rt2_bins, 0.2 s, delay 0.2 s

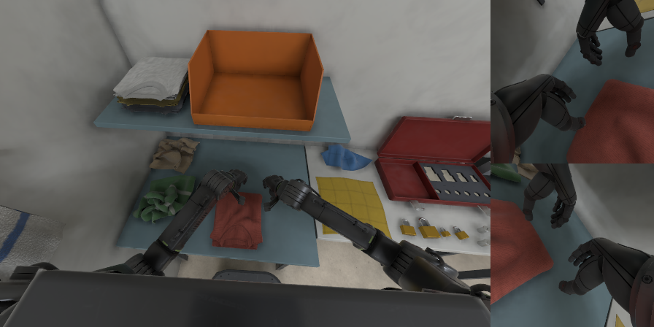R 438 -73 848, 4 2 -100, 93 38 4, 39, tips 12 14 104, 18 65 105, 3 66 105, -10 66 102, -23 68 92. L 454 41 848, 3 -1 -100, -90 44 -3, 39, tips 12 -14 104, 18 -65 105, 3 -66 105, -10 -66 102, -23 -68 92. Base. Head 3 54. Camera 125 3 1472, 58 3 -81, 5 -100 0

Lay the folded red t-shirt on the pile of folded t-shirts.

0 128 127 128 128 128 128 131 128 128 128 128 128 128 128 128 128 128 128 128 128 128 128 128 127 128 128 128 128 131 128 128 128 128 128 128 128 128 128 128 128 128 128 128 128 103 132 133 128 128
